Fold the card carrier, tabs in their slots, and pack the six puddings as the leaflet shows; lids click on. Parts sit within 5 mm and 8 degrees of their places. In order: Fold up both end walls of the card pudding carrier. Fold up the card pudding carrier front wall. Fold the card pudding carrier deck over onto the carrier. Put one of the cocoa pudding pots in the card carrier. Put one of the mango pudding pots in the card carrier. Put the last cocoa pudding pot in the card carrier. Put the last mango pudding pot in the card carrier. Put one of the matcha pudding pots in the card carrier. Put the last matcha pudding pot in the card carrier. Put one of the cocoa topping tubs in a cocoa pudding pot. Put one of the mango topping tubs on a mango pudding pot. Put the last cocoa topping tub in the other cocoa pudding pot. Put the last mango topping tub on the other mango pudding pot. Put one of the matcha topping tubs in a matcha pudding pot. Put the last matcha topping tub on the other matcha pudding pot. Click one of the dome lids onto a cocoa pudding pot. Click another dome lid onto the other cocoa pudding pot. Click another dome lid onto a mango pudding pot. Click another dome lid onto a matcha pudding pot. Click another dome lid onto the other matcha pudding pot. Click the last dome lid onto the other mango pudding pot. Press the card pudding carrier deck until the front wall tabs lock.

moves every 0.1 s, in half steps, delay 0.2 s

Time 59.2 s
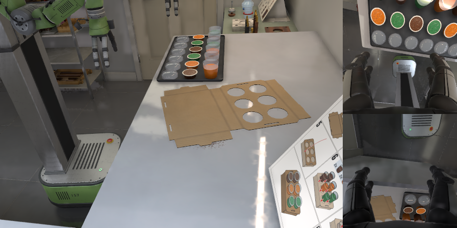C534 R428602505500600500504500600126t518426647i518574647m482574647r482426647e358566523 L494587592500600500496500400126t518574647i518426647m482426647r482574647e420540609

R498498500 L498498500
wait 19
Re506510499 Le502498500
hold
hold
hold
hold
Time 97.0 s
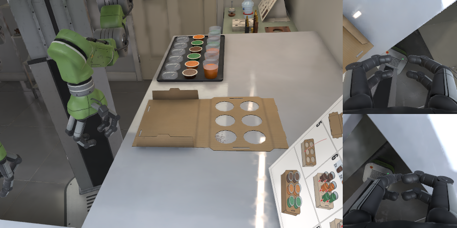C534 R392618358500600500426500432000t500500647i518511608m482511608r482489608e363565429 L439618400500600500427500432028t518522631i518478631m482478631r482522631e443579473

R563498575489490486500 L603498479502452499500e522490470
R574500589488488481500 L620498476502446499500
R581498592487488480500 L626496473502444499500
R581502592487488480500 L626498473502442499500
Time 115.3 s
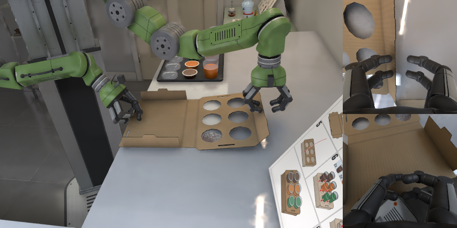C534 R460633443566569472461499408000t502503644i518511608m482511608r482489608e341588461 L560625429505600499599495487029t518521631i518476631m482479630r482521630e491579466

Rt497486504
Rt497488504
hold
Rt496486505
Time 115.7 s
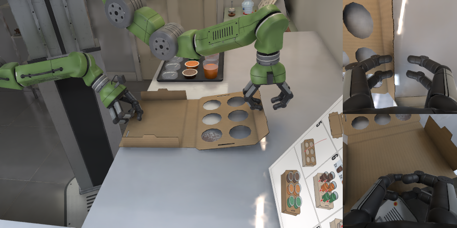C534 R460634443566570472461499408000t502502643i518511608m482511608r482489608e341589461 L560624429507600499599493487028t518522631i518477631m482478630r482522631e490579466

L501500502
hold
Rt496484506
L500500500i500501500
Rt496486505
R495518504
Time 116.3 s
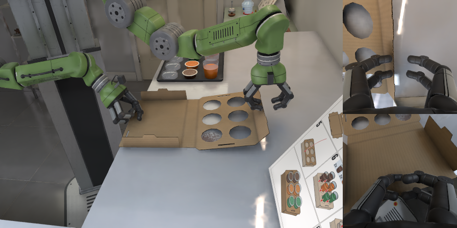C534 R460634443566569472461499408000t501502643i518511608m482511608r482489608e342589461 L561624429507600499599493487028t518522631i518477631m482478630r482522631e490579466

R495504504
R491490505
R471484505t497486504
R451486505t498492502
R438492505500498500500t500506500
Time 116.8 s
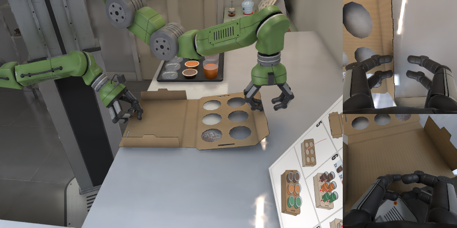C534 R459633443565570472461499408000t500495646i518511608m482511608r482489608e341588461 L561624429507600499599493487028t518522631i518478631m482478630r482522631e490579466

R439502506t500511499
R467512503t501511498
R499518498 L500498500
R523512497t501503499 L510496500
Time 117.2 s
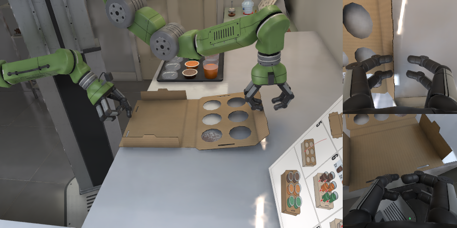C534 R448631444565571473462500408002t499494648i518511608m482511608r482489608e330586461 L561624429507600499599493487027t518522631i518478631m482478630r482522631e490579466

R530506497t500501500 L520490500
R533500497 L520488500500500493500
R532498498 L514488499499498486500
R529500498 L504494499499498488500
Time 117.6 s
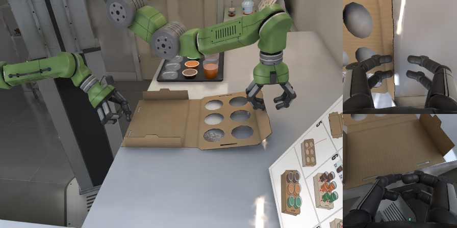C534 R451634443565571473462499408000t500500646i518511608m482511608r482489608e333587461 L563623429507600499599493487027t518522631i518478631m482478630r482522631e492578465

R528504496t500496502 L502496499
R516508498t500495502
R506514501t500495503
R498518501t500494503
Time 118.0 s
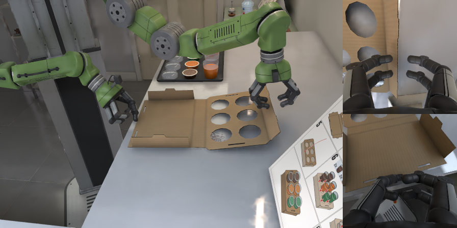C534 R457633442565571473462499408000t500503645i518511608m482511608r482489608e340588461 L565622429513599498598487488027t518522631i518478631m482478630r482522631e491578465

R496522501t500493504
Rt499491504
R496522498t499490505
Rt498489505
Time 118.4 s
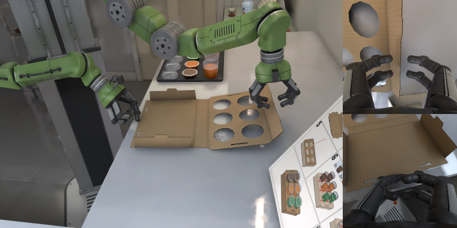C534 R459634443566570472462500408000t501505644i518511608m482511608r482489608e340588461 L565622429513599498598486488027t518522631i518478631m482478630r482522631e491578465

Rt498488505
Rt498487505
Rt497486506
Rt497485506 L502500499
Rt497484506
Rt497483506
hold
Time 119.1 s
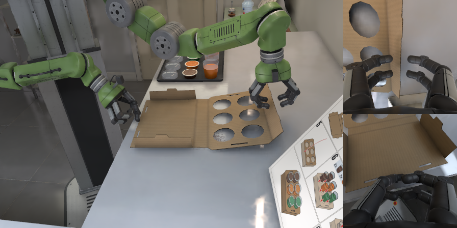C534 R459634443566570472462499408000t501505645i518511608m482511608r482489608e340588461 L565622429513599498598486488027t518522631i518478631m482478630r482522631e491578465

hold
R496516498 L494504499500500493500
R496508498t498482506 L490510500500500490500
R494500499t498484506 L490524500500500493500
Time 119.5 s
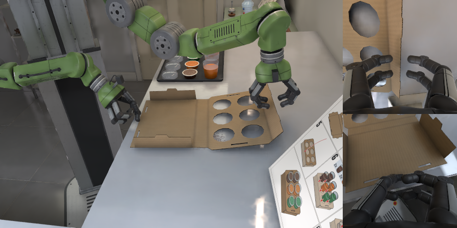C534 R458633442566570472462499408000t500504645i518511608m482511608r482489608e340588461 L565622429514599498598486488027t518522631i518478631m482478630r482522631e491578465

R494494502t498483505 L496532501
R492496503 L498534504
R492500503t499490501 L500524503
R492506503t500495500 L498512501
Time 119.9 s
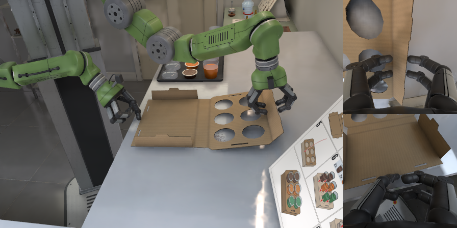C534 R458632442565571473462499408005t499491650i518511608m482511608r482489608e340588461 L564627428518598498598482488027t518522631i518478631m482478630r482522631e487582467

R494510502t500497500
R494516502t500500499
R496522501t500502499
R494526499t500503498
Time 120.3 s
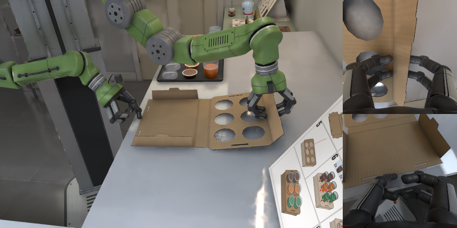C534 R457632442566570473462500408008t500488650i518511608m482511608r482489608e339588461 L564630428518598498598482488027t518522631i518478631m482478630r482522631e487583467

R493528498t499503499
R494528495t499503499 L500500500
Rt498504498
Rt498504498 L499500498
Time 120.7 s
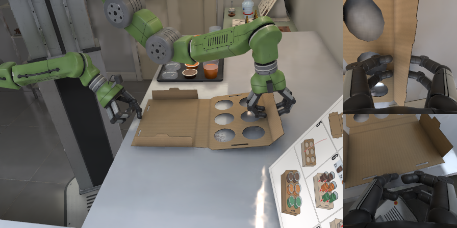C534 R458633443567569473462501407005t501490648i518511608m482511608r482489608e339588461 L564630429518598498598482488027t518522631i518478631m482478630r482522631e487583467

R492526493t498505498
Rt498508498
Rt497508498
hold
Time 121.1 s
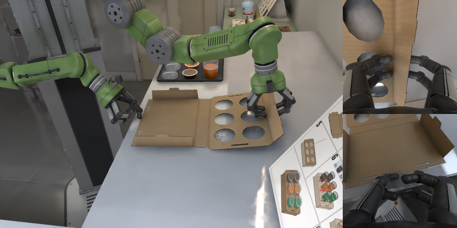C534 R458633443567569473462501407004t502491647i518511608m482511608r482489608e339588461 L564630429518598498598482488027t518522631i518478631m482478630r482522631e487583467

L498498497
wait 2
Rt497504498
Rt496504498
Rt496503498 L500506497
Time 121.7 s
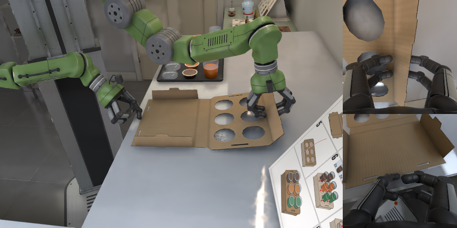C534 R458633443567569473462501407001t501494647i518511608m482511608r482489608e339588461 L564630429518598498598482488027t518522631i518478631m482478630r482522631e487583467

L499516496500502497500
L499524496499502496500
L498528497498502494500
Rt497502498 L492522499497500490500
L484510502498500481500
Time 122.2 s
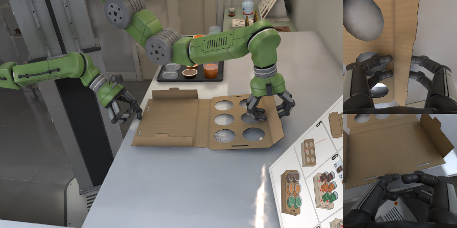C534 R458633443567569473462501407002t500494647i518511608m482511608r482489608e339588461 L564633428520598497597480487027t518522631i518478631m482478630r482522631e486584467

L478498501498500481500i500499500
L476494501499500488500m500500501
L476492501500500497500
L476494501501500504500
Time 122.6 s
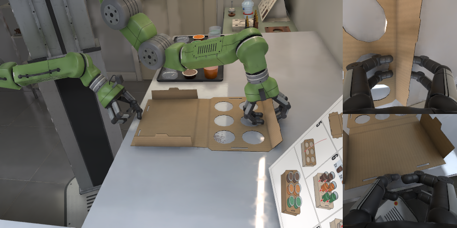C534 R458633443567569473462501407002t501493646i518511608m482511608r482489608e339588461 L562635429529595496595470487027t518522631i518479630m482478630r482522631e479589470

L476496501502500516500
L476496501504500525500
Rt496502499 L474496502504500532500r500497499
L472496504505500536500t500497499
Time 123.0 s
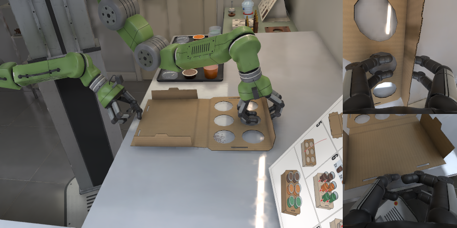C534 R458633443567569473462501407002t501493646i518511608m482511608r482489608e339588461 L558634429527596496595473487030t518524631i518478630m482478631r482524631e477589471

L474498502507500538500t500496498r500496499
L473502501505500536500t500495498r500495499
L473510501504500528500t500494497r500494498
Rt497496502 L474520502502500519500t500494498
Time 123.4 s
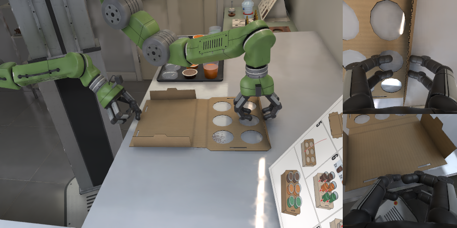C534 R458634443567569473462500407000t500498644i518511608m482511608r482489608e339588461 L553633430504600499599496486031t518525632i518478630m482478631r482525632e485584468

Rt497495502 L477522503t500495498r500494498
L486516501501500504500t500499500r500494499
Rt497494502 L494508499
Rt498493502 Lt500501501
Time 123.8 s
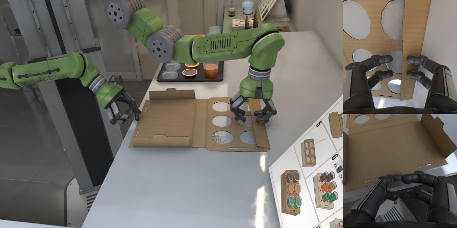C534 R458634443567569473462500407000t500499644i518511608m482511608r482489608e339588461 L548635431490599501599510487025t518519629i518478630m482478631r482521629e487582467

Lt500502502r500500501
Rt498492503 Lt500503502r500501501
Rt498491503 Lr500502501
Lt500504503r500503502
Rt497490503 Lr500503502
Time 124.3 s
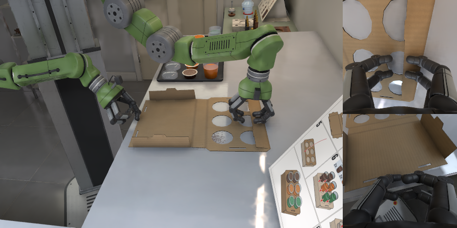C534 R458634443566570473462500408000t501498644i518511608m482511608r482489608e339588461 L548636431490599501599510487025t518519629i518478630m482478631r482519629e487582467

Lt500504503
L504500499t500504503r500504503
L509488498500500497500t500505503
Rt498491504 L519480498500500493500r500504502
L525478496498500491500
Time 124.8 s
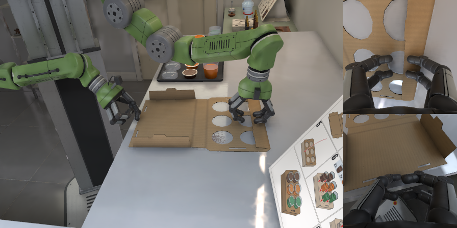C534 R457634442566569472462500408000t501497644i518511608m482511608r482489608e339588461 L548635430490599501599510487028t518522631i518478630m482478631r482521631e487582467

Rt498490504 L529484495499500488500t500500499
L532488496499500488500t500498499r500501500
L532488496500500490500t500497498
L529484495t500498499r500499499
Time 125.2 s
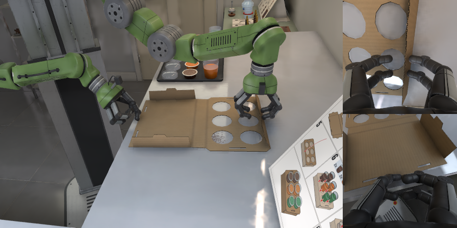C534 R457634442566570473462500408000t501497644i518511608m482511608r482489608e339588461 L553631430497600500599503487030t518524632i518478630m482478631r482524632e488581466

L522476496498500494500r500498499
L516466498499500488500
L509468498497500487500
L502482499
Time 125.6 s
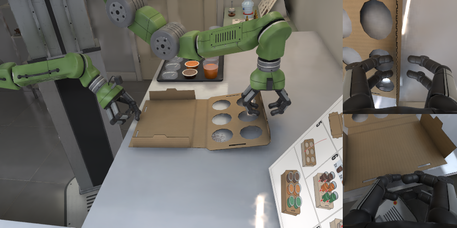C534 R457634442566570473462500408000t501497644i518511608m482511608r482489608e339588461 L559627429502600499599498487028t518522631i518478630m482478631r482523631e491579465

hold
hold
hold
hold
L500500500
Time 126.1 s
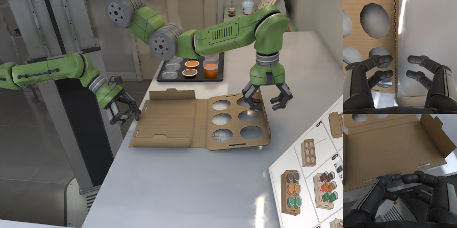C534 R457634442566570473462500408000t501497644i518511608m482511608r482489608e339588461 L560624429507600499599493487028t518522631i518478630m482478631r482522631e490579466

L501500502
hold
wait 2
R494506499 L499508516502500509500t500506500i500494500m500494500r500506500
R496490495t498490504 L496516531503500518500t500509500i500491500m500491499r500509499
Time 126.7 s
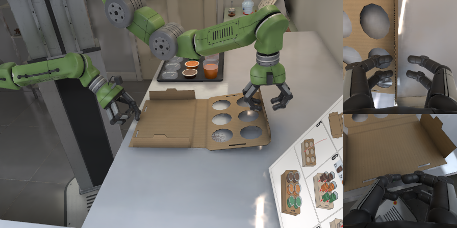C534 R457634442566570473462500408000t501497644i518511608m482511608r482489608e339588461 L560624429507600499599493487028t518522631i518478630m482478631r482522631e490579466

R505480484 L494524548504500525500m500492500r500508500
R516474468 L491526557505500529500
R523478452t500505500 L491528557503500530500m500498500r500502500
R524490443t500508500 L491526547502500526500
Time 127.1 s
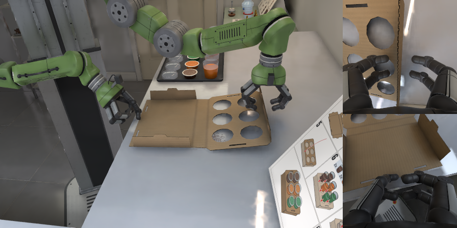C534 R458631440565571473462500408006t500490647i518511608m482511608r482489608e340588462 L559628436493600501599507487044t518530631i518470630m482470631r482530631e493577467

R517508457t500509499 L491528527502500516500
R507522480 L490524510
R499528496t501504499 L482516503
R496526501 L475502504
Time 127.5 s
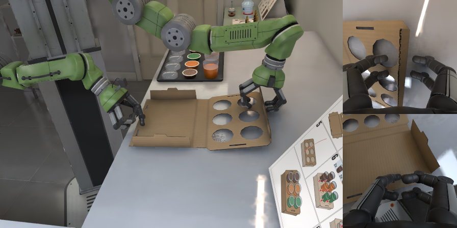C534 R463631430565571473462500408000t500498647i518511608m482511608r482489608e346588462 L557634444477597502597523487046t518531631i518469630m482469631r482531631e499574470

R494520502500502500500 L469496506
L471494505
Rt498499501 L481492502500500493500
L487486500499502486500
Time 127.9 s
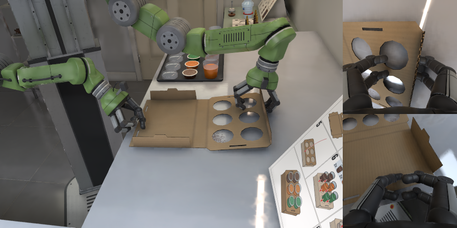C534 R463633430566570472461500408000t502501646i518511608m482511608r482489608e346589462 L552635445478598502597522487046t518531631i518469630m482469630r482531631e495577471

L490480500498500481500
Rt498497501 L492476499499500483500
Rt497497501 L494484499500500490500
Rt497496501
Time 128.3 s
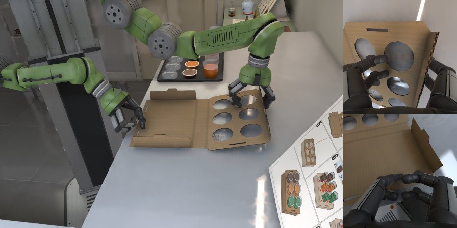C534 R463633430566570472461500408000t501502646i518511608m482511608r482489608e346589462 L550631445489599501598511487046t518531631i518469630m482469630r482531631e488581473

Rt497494502 L500500500500500500500
Rt497497501
L499500498
R493520498t498498500 L498500497
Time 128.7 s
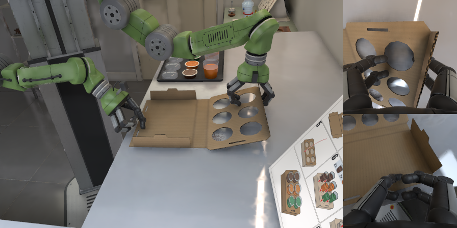C534 R463633430566570472461500408000t500501646i518511608m482511608r482489608e346589462 L550630445492600501599508486046t518531631i518469630m482469630r482531631e485582474

R492520496t498499499 L498500494 B500500502
R490520493 L497498490500502500500 B500500504
R487518493502502503500t498499499 L496498488 B500500505
R487518493502504503500t498494501 L495498486500502500500 B501499506
R486518491500504503500t498493501 L492500483500504500500 B501499507
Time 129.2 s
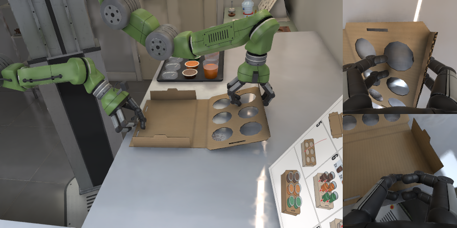C534 R464633430566570473462500407000t500503645i518511608m482511608r482489608e346589462 L550630445492600501599509486046t518531631i518469630m482469630r482531631e486582474

R483518490500504503500t498496500 L492500479 B501499509
R483518490502506503500t498492502 L491500477500504500500 B500500510
R484518492502506503500t498495501 L492498476500504500500 B500500512
R481518491500506503500t498494502 L491498474500506500500 B501499513
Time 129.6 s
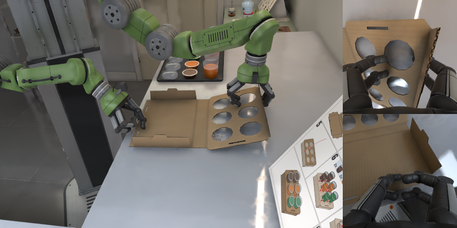C534 R463633430566569472462500408000t501499645i518511608m482511608r482489608e346589461 L550630445491600501599509487046t518531631i518469630m482469630r482531631e486582474

R480516489500506503500t498492502 L490498473499506498500 B501499514
R479516488502506503500 L487500467499506498500 B501499515
R479516487502508503500 L486498466500506500500 B501499516
R478516488499508503500t497490503 L487498466500508500500 B501499518
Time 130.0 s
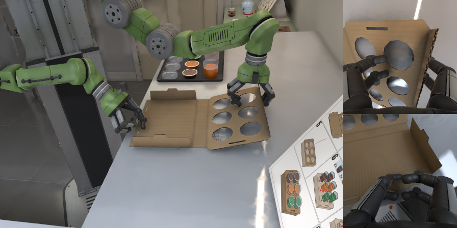C534 R463633430566570472462500408000t501498645i518511608m482511608r482489608e346589459 L550630445492600501599508486046t518531631i518469630m482469630r482531631e486582475

R477516486499508503500t497490503 L485500462500508500500 B501499519
R475516487502508503500 L484500460500508500500 B501499520
R476516487502510503500 L485498460498508501500 B501499520
R476516486502510503500 L485498458498508501500 B501499521
